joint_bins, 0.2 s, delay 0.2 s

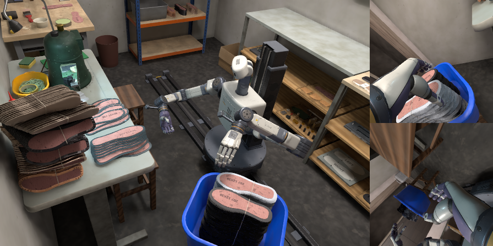R joints 43 39 -38 105 -71 61 -55, 519 -24 532, -3 95 31, 11 31 -94, 47, tips 15 16 124, 21 78 125, 4 77 125, -12 78 122, -27 80 110. L joints 20 112 18 116 73 -89 63, 434 491 761, 29 25 -93, -70 -61 -38, 96, tips 15 10 124, 21 -103 125, 4 -104 125, -13 -104 121, -28 -102 103. Torso joints 137. Base. Camera 945 1222 1706, -30 -70 -65, -94 35 6

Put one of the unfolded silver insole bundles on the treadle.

128 128 128 128 128 128 128 125 128 128 128 128 128 128 128 128 128 128 128 128 128 128 128 128 129 128 128 128 128 128 255 128 128 128 128 128 128 128 128 128 128 128 128 128 128 128 128 126 149 134
